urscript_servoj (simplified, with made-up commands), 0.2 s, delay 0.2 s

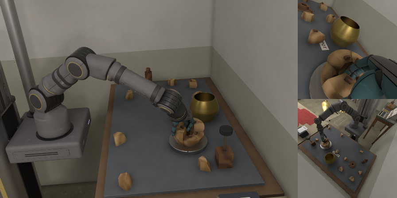R joints 33 45 11 72 33 60 -71, 560 -111 92, -17 18 -97, 82 57 -4, 50, tips 13 8 105, 18 70 106, 3 70 105. Torso joints 460. Base. Camera 427 -1000 694, 2 89 -46, 100 -5 -5
servoj([0.5725, 0.7923, 0.1997, 1.2487, 0.5799, 1.0532, -1.2349])
rq_move(96)
set_thumb([0.013, 0.008, 0.105])
set_index([0.018, 0.070, 0.106])
set_middle([0.003, 0.070, 0.105])
set_torso([0.460])
set_base([0.000, 0.000, 0.0000])

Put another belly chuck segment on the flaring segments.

servoj([0.5520, 0.7237, 0.1954, 1.2200, 0.5645, 1.1103, -1.1609])
rq_move(81)
set_thumb([0.013, 0.005, 0.105])
set_index([0.018, 0.073, 0.105])
set_middle([0.003, 0.073, 0.105])
set_base([0.000, 0.000, 0.0001])
